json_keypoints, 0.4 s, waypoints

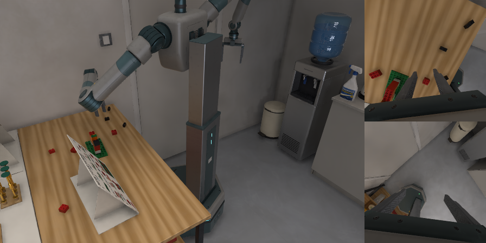R -42 -538 326, 0 0 -100, -95 -31 0, 128. L 478 306 128, -10 -1 -100, 6 -100 0, 54. Base. Camera -821 1315 1030, 46 -71 -53, -84 -55 0
{"right": {"points": [-42.5, -538.2, 446.1, 28.2, -515.3, 326.3, -112.6, -560.8, 325.8]}, "left": {"points": [489.4, 307.3, 247.5, 479.8, 269.5, 128.1, 475.5, 343.2, 128.0]}, "base": [0.0, 0.0, 0.000]}

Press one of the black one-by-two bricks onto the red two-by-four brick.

{"right": {"points": [-42.5, -538.8, 445.7, 28.3, -515.9, 326.0, -112.5, -561.4, 325.4]}, "left": {"points": [576.7, 184.8, 203.5, 589.2, 149.9, 83.6, 557.9, 216.8, 83.6]}, "base": [-0.1, 0.1, 0.000]}
